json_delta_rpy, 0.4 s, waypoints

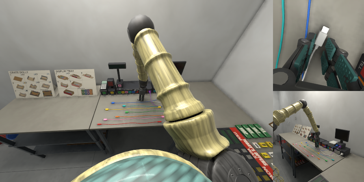R 719 -402 31, 3 4 -100, 86 -51 0, 24. Base. Head -27 42. Camera 125 -39 763, 66 -34 -67, -46 -89 0

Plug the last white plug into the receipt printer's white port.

{"arm": {"position": {"x": 0.4, "y": 0.3, "z": -11.9}, "rotation": {"roll": -0.1, "pitch": -0.1, "yaw": 0.5}}, "base": {"forward": 0.1, "left": 0.0, "turn_left": 0.0}}
